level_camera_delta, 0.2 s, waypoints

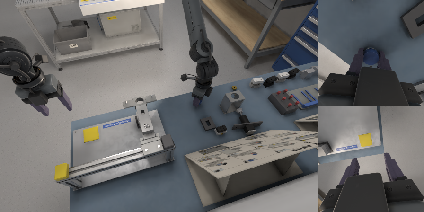R -344 455 315, 1 100 0, -96 0 -28, 63. L 181 676 503, 0 100 0, -55 0 -83, 36. Base. Camera 1500, -1 82 57, 100 2 0

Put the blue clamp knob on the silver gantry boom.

R500500500500500500501 L500500500500500500493 B500500500
